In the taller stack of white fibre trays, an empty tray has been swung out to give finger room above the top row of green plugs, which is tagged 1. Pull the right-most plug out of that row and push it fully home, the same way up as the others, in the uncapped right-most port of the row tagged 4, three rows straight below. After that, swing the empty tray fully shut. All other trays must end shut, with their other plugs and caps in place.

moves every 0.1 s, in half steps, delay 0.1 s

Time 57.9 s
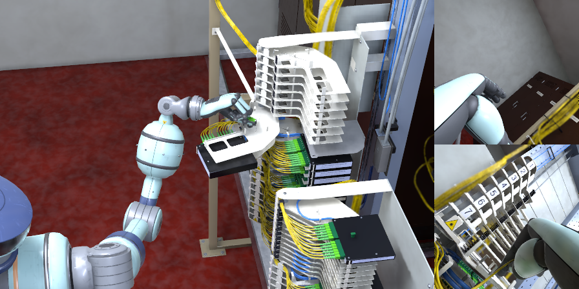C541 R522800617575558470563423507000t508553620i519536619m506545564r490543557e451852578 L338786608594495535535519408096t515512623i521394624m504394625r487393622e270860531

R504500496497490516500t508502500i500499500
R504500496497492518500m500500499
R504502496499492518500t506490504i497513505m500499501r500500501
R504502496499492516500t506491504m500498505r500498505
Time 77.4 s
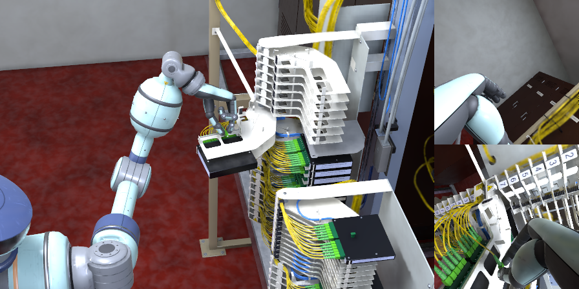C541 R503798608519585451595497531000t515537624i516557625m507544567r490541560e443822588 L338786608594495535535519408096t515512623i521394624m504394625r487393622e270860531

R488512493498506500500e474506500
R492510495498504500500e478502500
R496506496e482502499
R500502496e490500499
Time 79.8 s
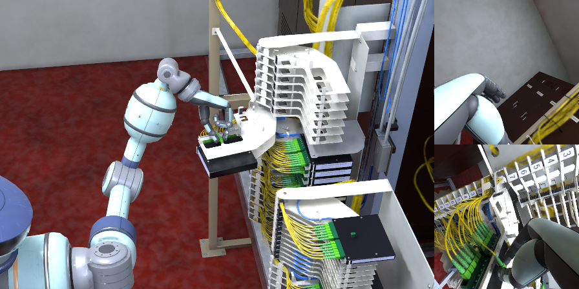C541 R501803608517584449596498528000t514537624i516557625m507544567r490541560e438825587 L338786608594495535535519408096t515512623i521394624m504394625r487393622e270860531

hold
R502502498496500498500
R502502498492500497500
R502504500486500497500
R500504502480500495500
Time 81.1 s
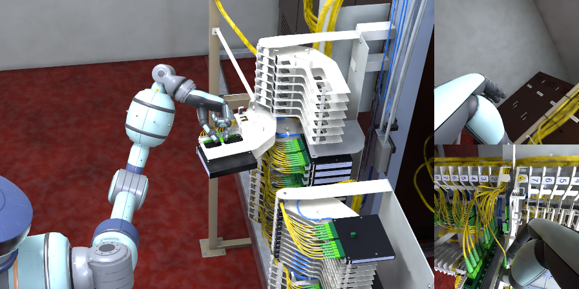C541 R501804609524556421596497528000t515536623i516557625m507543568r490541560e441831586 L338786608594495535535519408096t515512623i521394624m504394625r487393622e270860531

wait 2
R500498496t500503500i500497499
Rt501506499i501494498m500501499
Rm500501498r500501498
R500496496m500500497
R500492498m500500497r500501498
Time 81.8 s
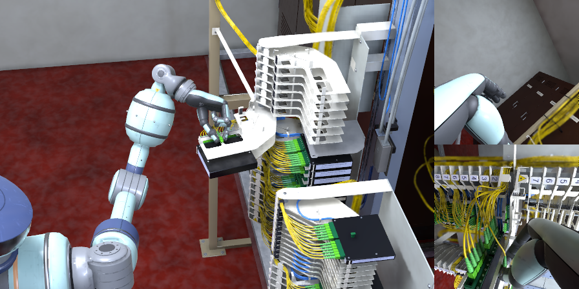C541 R501804609524557421596498528000t515537624i516557624m507544566r490542559e441831586 L338786608594495535535519408096t515512623i521394624m504394625r487393622e270860531

R500488498r500501498
R498484500
R496482500t500506498
R494484502
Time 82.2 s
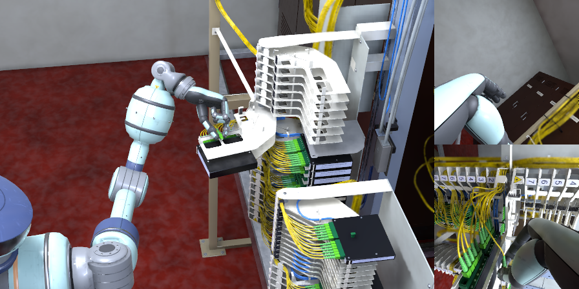C541 R500801610524557421596498528000t515537624i516557624m507544564r490543557e441828587 L338786608594495535535519408096t515512623i521394624m504394625r487393622e270860531

R494488502
R496492500
hold
hold
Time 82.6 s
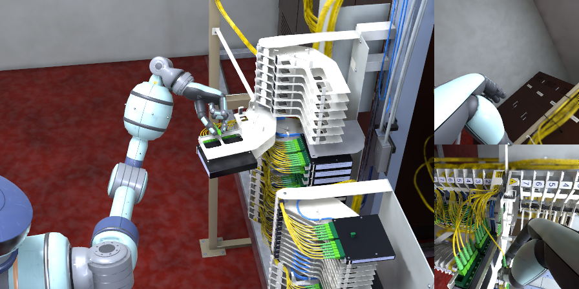C541 R499799610524556421596498528000t515537624i516557624m507544564r490543557e441826587 L338786608594495535535519408096t515512623i521394624m504394625r487393622e270860531

hold
R496498502500500494500
R489498507499500486500
R483498511497498480500
R479498515498498474500
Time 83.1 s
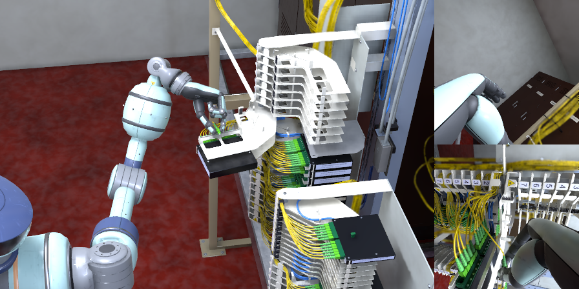C541 R498799612528554421596491528000t515537624i516557624m507544564r490543557e440829587 L338786608594495535535519408096t515512623i521394624m504394625r487393622e270860531

R477496516498498468500
R475498516501498464500
R475500510503498464500
R476502504505500464500
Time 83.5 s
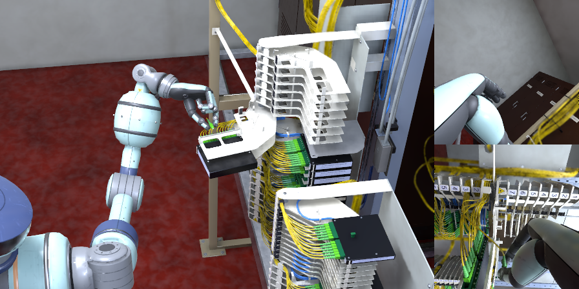C541 R493799616542545421590468530000t515537624i516557624m507544564r490543557e438836585 L338786608594495535535519408096t515512623i521394624m504394625r487393622e270860531

R476504502507500464500
R476504502507500464500
R478504502506500466500
R478506500507500464500
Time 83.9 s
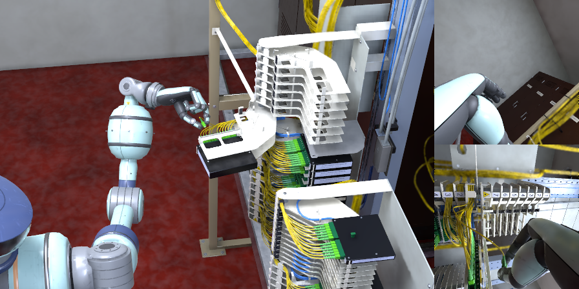C541 R488799618553535423577443528000t514537624i516557624m507544564r490543557e439845582 L338786608594495535535519408096t515512623i521394624m504394625r487393622e270860531

R478508500507500464500
R478510498508500467500
R482510497510500467500
R484512495512498467500
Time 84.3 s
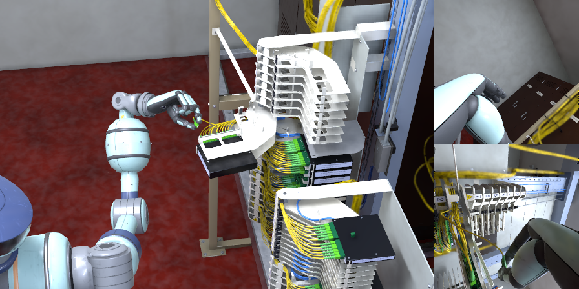C541 R483801619561524425559423524000t514537624i516557624m507544564r490543557e442852579 L338786608594495535535519408096t515512623i521394624m504394625r487393622e270860531

R486514495514498467500
R488514493514498467500
R488516493512498467500
R488518493512498467500e506508494
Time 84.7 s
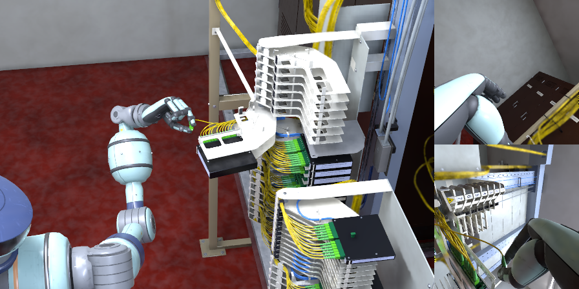C541 R481804619568514428537408516000t514537624i516557624m507544564r490543557e447857575 L338786608594495535535519408096t515512623i521394624m504394625r487393622e270860531

R490520493514498467500e498508494
R492524493512498467500e496508496
R496536494510498467500e505510492
R500544494508498467500
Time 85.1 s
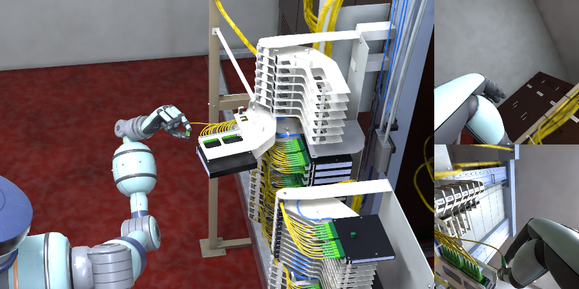C541 R478809618572503430511401508000t514537624i516557624m507544564r490543557e449862571 L338786608594495535535519408096t515512623i521394624m504394625r487393622e270860531

R509542491504498474500
R519536487499498482500
R523522486499500490500
R521510485498500496500
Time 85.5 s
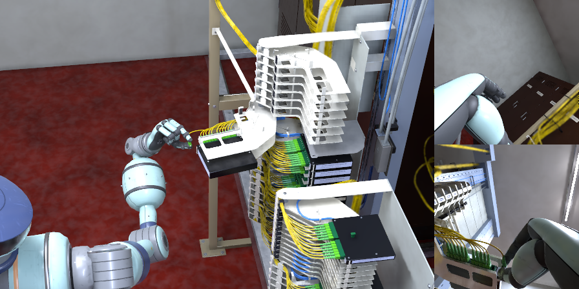C541 R481817617572490431493400506000t514537624i516557624m507544564r490543557e456866567 L338786608594495535535519408096t515512623i521394624m504394625r487393622e270860531

hold
R504498494
R500498496
hold
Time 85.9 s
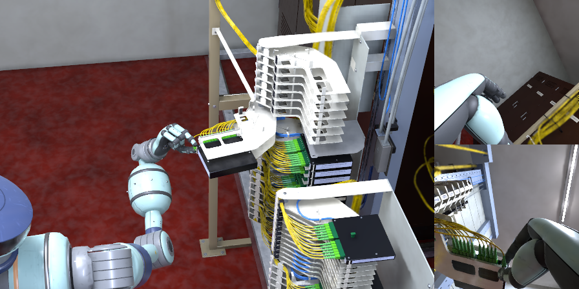C541 R483818616572489432492401507000t514537624i516557624m507544564r490543557e457867565 L338786608594495535535519408096t515512623i521394624m504394625r487393622e270860531

R500498494
R505496490
R509496487
R511498485
R509498485
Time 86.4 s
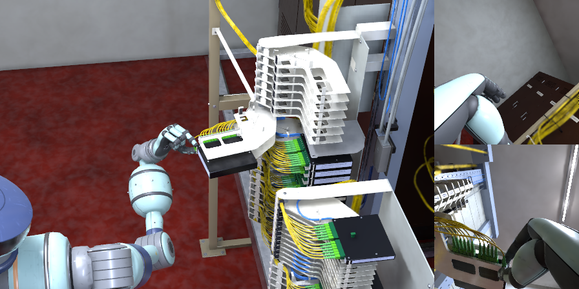C541 R484818614572489432492401507000t514537624i516557624m507544564r490543557e458868564 L338786608594495535535519408096t515512623i521394624m504394625r487393622e270860531

R509498483500498500500
R510498479500492500500
R516498471500486500500
R524496466500480500500
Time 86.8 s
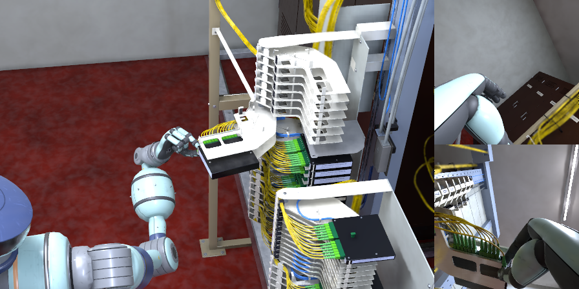C541 R486818611575489435491401506000t514537624i516556624m507544564r490543557e461872559 L338786608594495535535519408096t515512623i521394624m504394625r487393622e270860531

R533498456500474500500
R542498451500470500500
R548498451500468500500t502506499
R549498455500468500500m500501499
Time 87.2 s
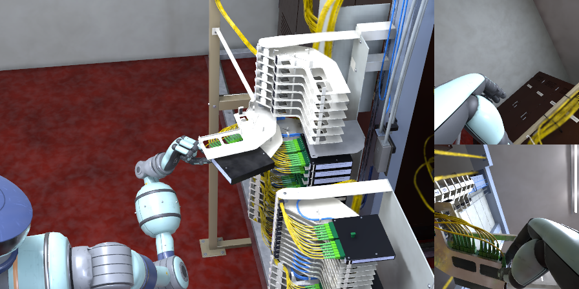C541 R495817603587489452490401505000t514537624i516556624m507544564r490543557e470879545 L338786608594495534535519408096t515512623i521394624m504394625r487393622e270860531

R551500457500468502500
R553500460500468502500t501506498
R557500464502468500500t501507497i501494498
R558498468502468500500t501506498
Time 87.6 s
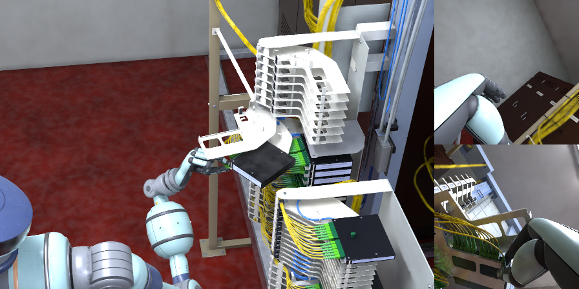C541 R506817595596490475490401502000t515537624i516556624m507545564r490543557e482881529 L338786608594495534535519408096t515512623i521394624m504394625r487393622e270860531

R560498472500468500500i501495498
R560500476500468500500
R562500480500468500500
R563500482500468500500
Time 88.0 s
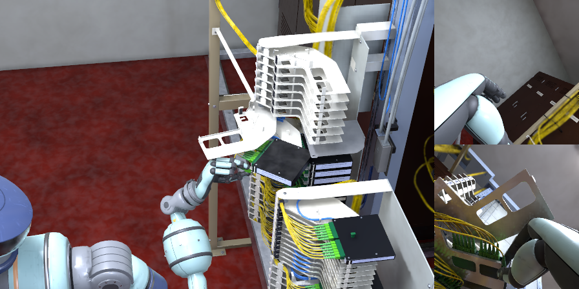C541 R520817591599490500490401500000t515537624i516557624m507545563r490543557e493878511 L338786608594495534535519408096t515512623i521394624m504394625r487393622e270860531

R565500487500468502500
R565498491502468502500i501494498
R564500496502468500500
R562500498500468500500i500495499
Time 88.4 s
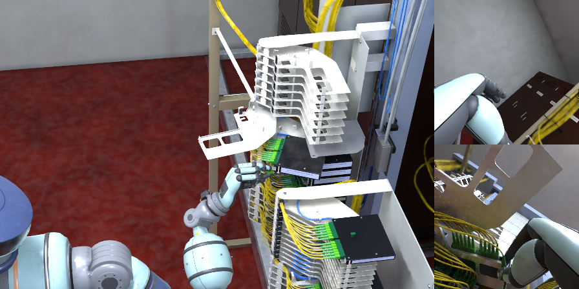C541 R534817590596490525490401497000t515537624i517557624m507545563r490543557e500872496 L338786608594495534535519408096t515512623i521394624m504394625r487393622e270860531

R556500500500472502500t500506498
R548500501500476502500e523472486
R536500503500482500500
R528500504500486500500i501493498
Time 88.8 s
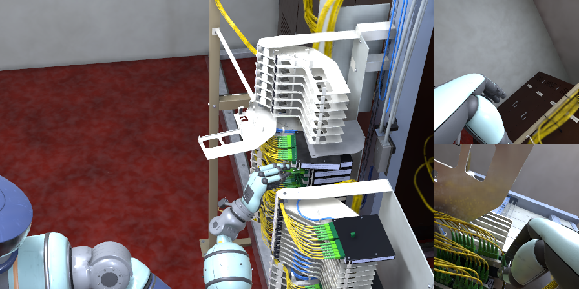C541 R545817592589490544491400495000t515537624i516557625m507545563r490543557e503867488 L338786608594495535535519408096t515512623i521394624m504394625r487393622e270860531

R520498503502490500500
R514498501502492500500
R508498499
hold
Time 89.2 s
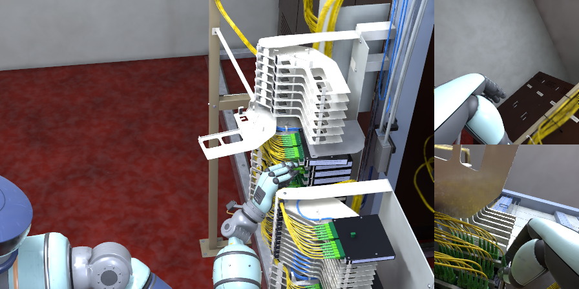C541 R549817593585490551492401494000t515537624i516556625m507545563r490543557e504865487 L338786608594495535535519408096t515512623i521394624m504394625r487393622e270860531

hold
hold
R492502493498502502500
R487508491498504504500
R485520489498502506500
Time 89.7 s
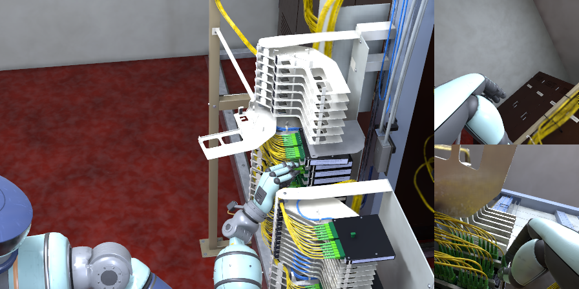C541 R548817592586491550492400495000t515537624i516556625m507545563r490543557e503866486 L338786608594495535535519408096t515512623i521394624m504394625r487393622e270860531

R487532491498500506500e496506506
R492542495498498506500
R496546500496494506500
R504542504496488506500
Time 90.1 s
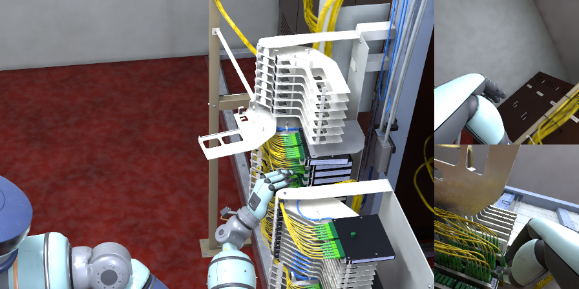C541 R546825592586496551497400497000t515537624i516556625m507545563r490543557e501868483 L338786608594495535535519408096t515512623i521394624m504394625r487393622e270860531

R509532509498486506500
R513518511498486504500
R511506511498486502500
R511502509500490502500
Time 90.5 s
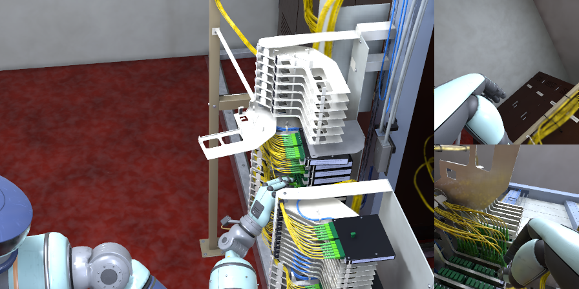C541 R547831595580500559500400499000t515537624i516557625m507545563r490543557e502866482 L338786608594495535535519408096t515512623i521394624m504394625r487393622e270860531

R512500505500492502500
R508498503
R506498502500496500500e513490519
Re513492519
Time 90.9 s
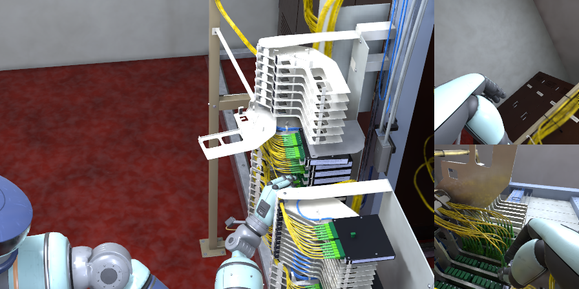C541 R549832597577500563501400500000t515537624i516556625m507545563r490543557e504864482 L338786608594495535535519408096t515512623i521394624m504394625r487393622e270860531

hold
R500500496
hold
Rt501507498i502492497
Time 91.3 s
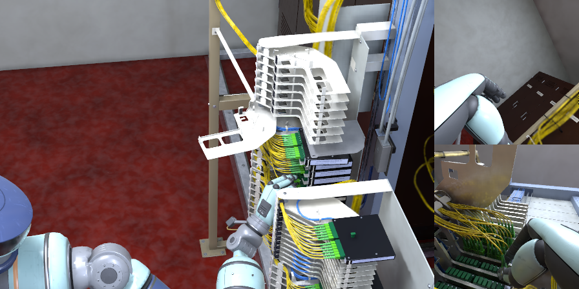C541 R549832597577500564501400500000t515537624i516556625m507545563r490543557e504864482 L338786608594495535535519408096t515512623i521394624m504394625r487393622e270860531

R502500498504500498500t501508498i502491497
R504500498508498495500t501509498r500500499
R504500498509496493500
R504500498506496494500
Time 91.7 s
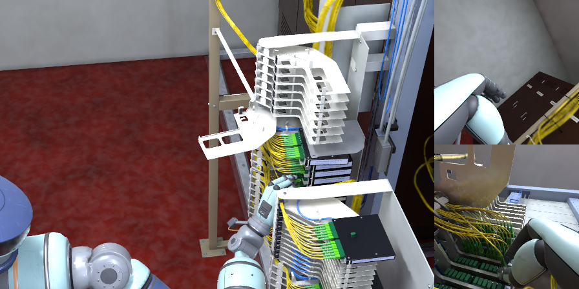C541 R550832597576495565497400495000t515537624i517556625m507545563r490543556e504864483 L338786608594495535535519408096t515512623i521394624m504394625r487393622e270860531

R504498498504498496500
R504498498
hold
hold
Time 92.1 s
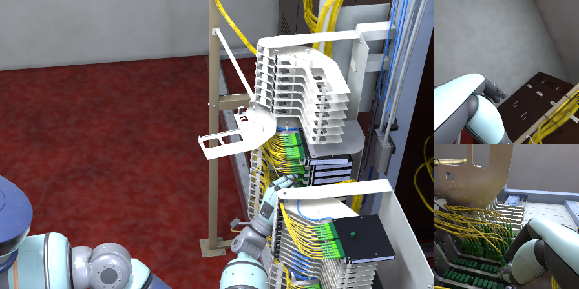C541 R550831597575492566495400493000t515537624i517556625m507545563r490543556e505864483 L338786608594495535535519408096t515512623i521394624m504394625r487393622e270860531

hold
R500498496504498502500
R502500498506498504500
R504500498504500504500
R504500498
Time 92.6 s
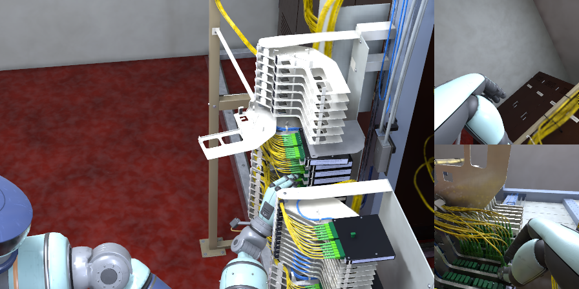C541 R551831598575492566497400491000t515537624i517556625m507545563r490543556e504865484 L338786608594495535535519408096t515512623i521394624m504394625r487393622e270860531

hold
R502500496
R502498496
hold
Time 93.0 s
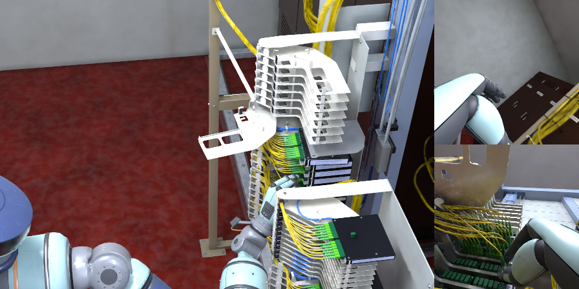C541 R551832597575492566498400491000t515537624i517556625m507545563r490543556e504865484 L338786608594495535535519408096t515512623i521394624m504394625r487393622e270860531

hold
hold
R500500498502498500500
R500500498504496500500
R500500496504496502500
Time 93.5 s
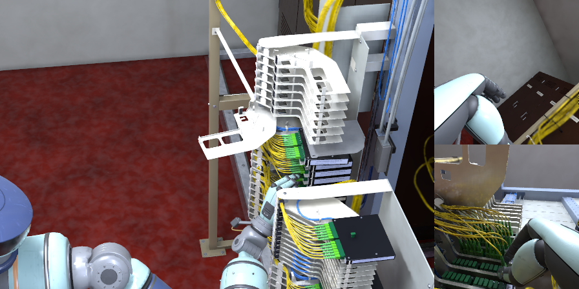C541 R551831598574491567498401489000t515537624i517556625m507545563r490543556e504864484 L338786608594495535535519408096t515512623i521394624m504394625r487393622e270860531

R500500496504496502500
R502498498
hold
hold
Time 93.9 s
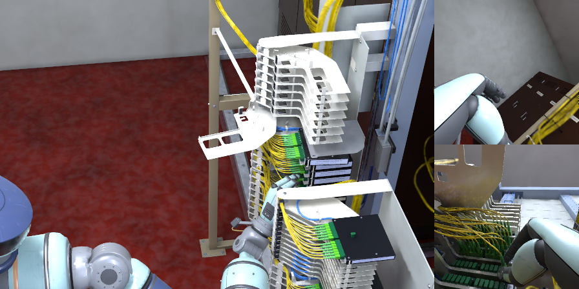C541 R551831598573491568499401488000t515537624i517556625m507545563r490543556e505864484 L338786608594495535535519408096t515512623i521394624m504394625r487393622e270860531

R502500498t502509497m500500499
hold
hold
R502498496
hold
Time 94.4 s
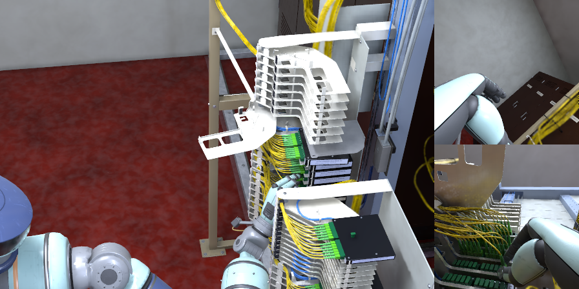C541 R552831598573491568499401488000t515537624i517556625m507545562r490543556e505864484 L338786608594495535535519408096t515512623i521394624m504394625r487393622e270860531

hold
hold
hold
R502500496
hold
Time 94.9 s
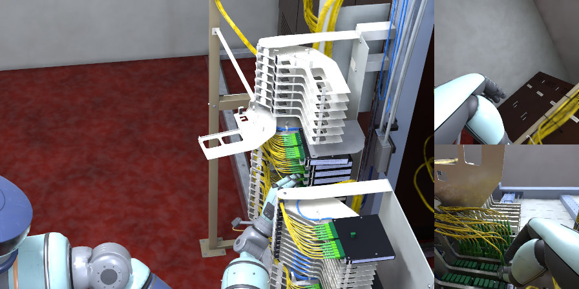C541 R552831598573491568499401488000t516537624i517556625m507545562r490543556e505864484 L338786608594495535535519408096t515512623i521394624m504394625r487393622e270860531

R502500494
hold
hold
hold
hold
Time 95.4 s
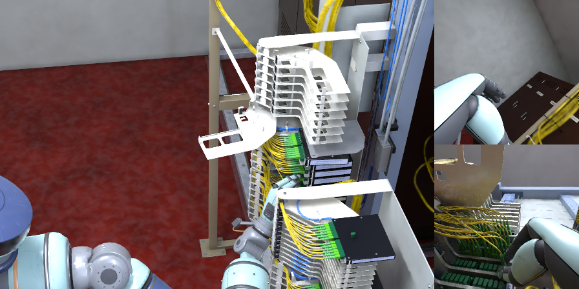C541 R552831597573491568499401488000t516537624i517556625m507545562r490543556e505864484 L338786608594495535535519408096t515512623i521394624m504394625r487393622e270860531

R500498496
hold
hold
R500498498
hold
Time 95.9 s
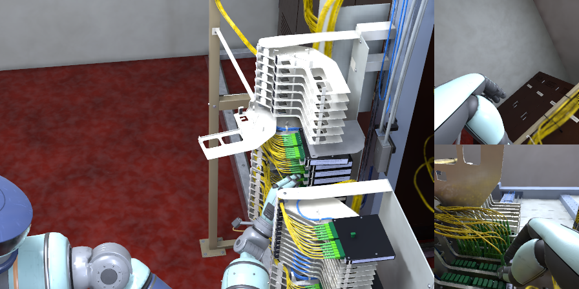C541 R552831597573491568499401488000t516537624i517556625m507545562r490543556e505864484 L338786608594495535535519408096t515512623i521394624m504394625r487393622e270860531

R502498496
hold
R504498496
hold
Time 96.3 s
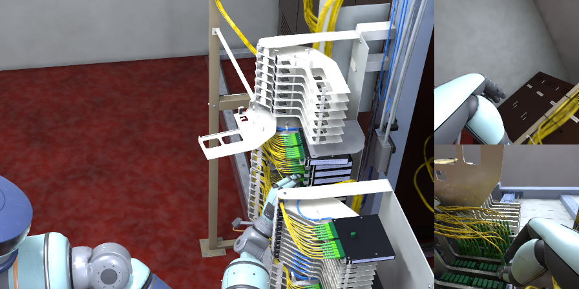C541 R552831597573491568499401488000t516537624i517556625m507545562r490543556e505864484 L338786608594495535535519408096t515512623i521394624m504394625r487393622e270860531

Ri501490496
Rt500511496i501487495
Rt501514495i502485494
Rt501516494i503484493
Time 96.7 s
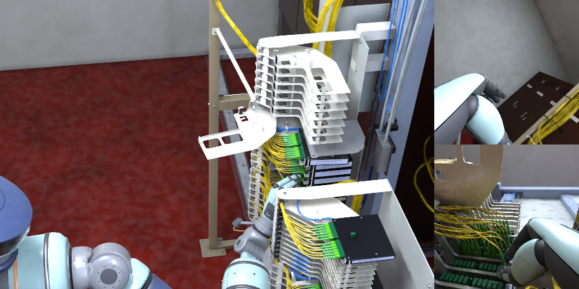C541 R552831597573491568499401488000t516537624i516556625m507545562r490543556e505864484 L338786608594495535535519408096t515512623i521394624m504394625r487393622e270860531

Rt502520492i504481491
Ri503480491
R500500498t501518493i503482492
Rt501520492i504480491
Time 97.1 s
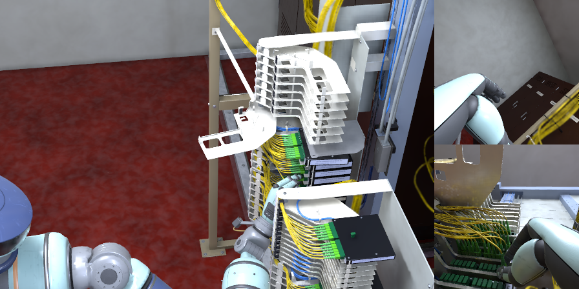C541 R552831597573491568499401488000t516538624i517555625m507545562r490543556e505864484 L338786608594495535535519408096t515512623i521394624m504394625r487393622e270860531

Rt501517494i502483493
R500498496t500510497i500490496
Rt501513496i502487495
Rt500508497i501492497
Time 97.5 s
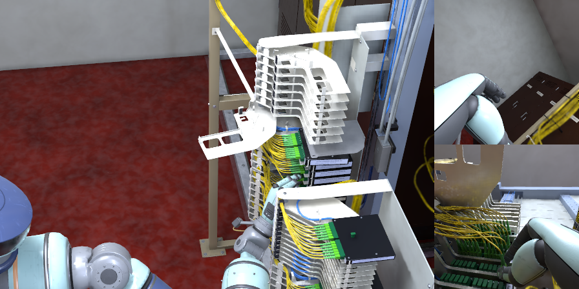C541 R552831597573491568499401488000t516537624i516556625m507545562r490543556e505864484 L338786608594495535535519408096t515512623i521394624m504394625r487393622e270860531

hold
hold
R502500498
hold
R502498498
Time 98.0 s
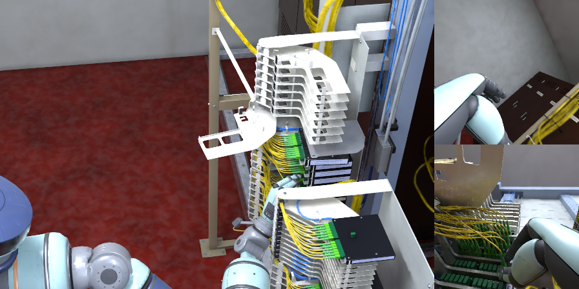C541 R552831597573491568499401488000t516537624i516556625m507545562r490543556e505864484 L338786608594495535535519408096t515512623i521394624m504394625r487393622e270860531

hold
R502498498
R502498500t500511497i502489496
Rt500513496i502487495
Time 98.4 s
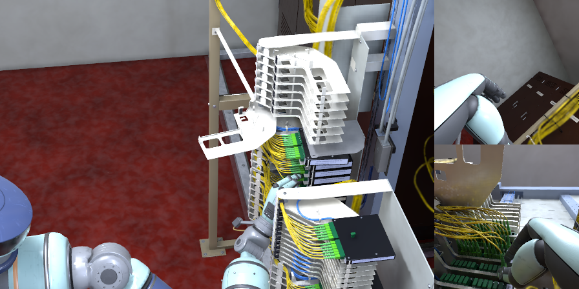C541 R552831598573491568499401488000t515537624i516556625m507545562r490543556e505864484 L338786608594495535535519408096t515512623i521394624m504394625r487393622e270860531

Rt501516495i503485494
R504500498t501518493i503483492
Rt501520492i503481491
R504500496i504480491
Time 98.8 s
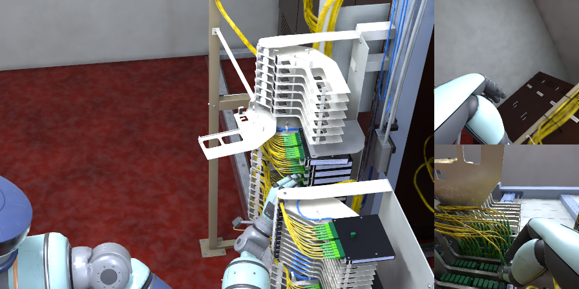C541 R552831598573491568499401488000t515538624i518555625m507545562r490543556e505864484 L338786608594495535535519408096t515512623i521394624m504394625r487393622e270860531

hold
Rt504520492
hold
hold
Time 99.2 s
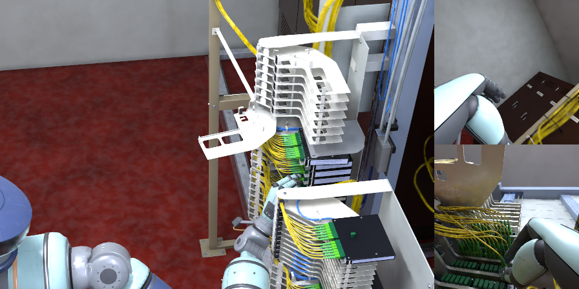C541 R552831598572491568499401488000t513538624i516555624m507545562r490543556e505864484 L337786608594495535535519408096t515512623i521394624m504394625r487393622e270860531

R502500494
R500500494500500500500t506521492
R498500494
hold
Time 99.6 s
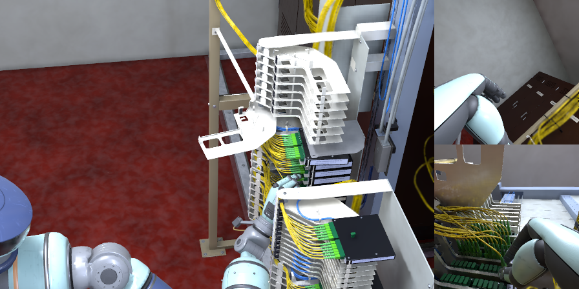C541 R552831598572491568499401488000t514537624i516555624m507545562r490543556e505864484 L338786608594495535535519408096t515512623i521394624m504394625r487393622e270860531

R498500496t504515495i502488495
R498500496t504509497i501493497
hold
hold
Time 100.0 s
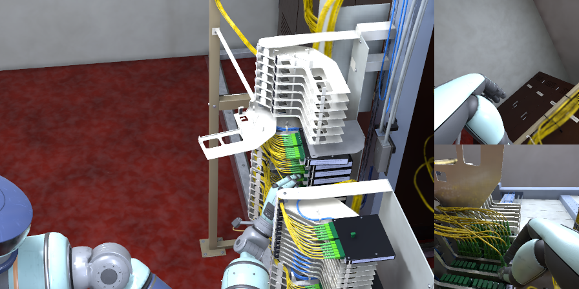C541 R552831597572491568499401488000t515537624i516556624m507545562r490543556e505864484 L338786608594495535535519408096t515512623i521394624m504394625r487393622e270860531

Rt502509497
hold
hold
R502498498
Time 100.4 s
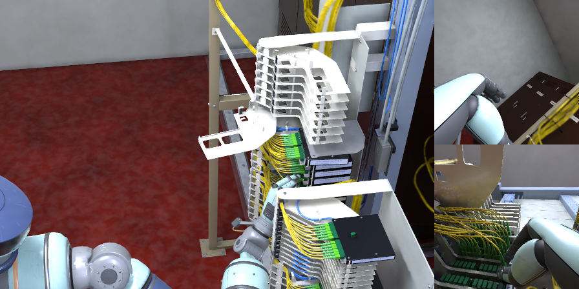C541 R552831597572491568499401488000t516537624i516556624m507545562r490543556e504864484 L338786608594495535535519408096t515512623i521394624m504394625r487393622e270860531

hold
R504498498
R504498498
R504498498
